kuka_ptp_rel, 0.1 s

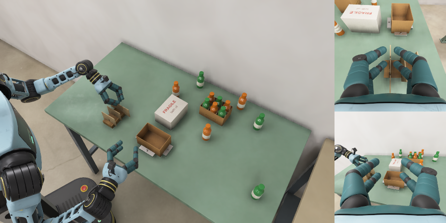R joints -24 8 39 144 -89 66 -132, 400 -254 261, 79 60 -7, 60 -80 -8, 44, tips 19 -30 131, 19 30 131, -19 30 131, -19 -30 131. L joints 15 27 -15 106 -110 71 -134, 508 94 102, 32 -75 -57, -92 -39 1, 14, tips 19 15 131, 19 -15 131, -19 -15 131, -19 15 131. Torso joints 743. Base. Camera 283 -731 1141, 30 50 -81, 84 -54 -2

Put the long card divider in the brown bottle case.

R: GRIP(44.5)
L: PTP_REL {A1 -0.38, A2 -0.10, A3 -0.23, A4 -0.41, A5 -0.08, A6 -0.56, A7 -0.59}
L: GRIP(14.0)
